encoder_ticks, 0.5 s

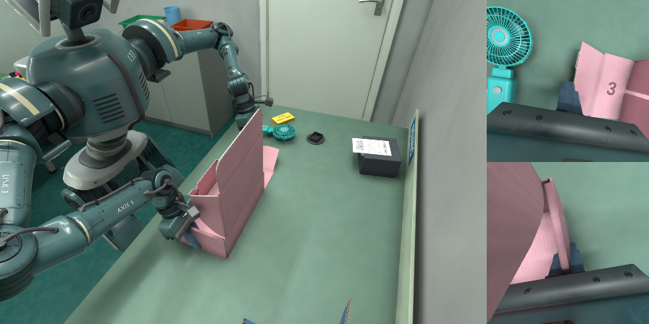R joints 80 44 -112 128 43 -73 94, 378 -149 29, 37 0 -93, 3 -100 1, 9. L joints 48 78 -73 132 53 -62 60, 367 282 51, 34 -10 -94, -1 -99 10, 0. Torso joints 374. Base. Camera 700 -461 676, -35 66 -66, 90 42 -6
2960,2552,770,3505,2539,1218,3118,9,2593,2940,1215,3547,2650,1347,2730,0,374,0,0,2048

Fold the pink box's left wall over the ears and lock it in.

2951,2552,761,3501,2529,1232,3111,5,2579,2976,1235,3508,2911,1563,2512,15,374,0,0,2048
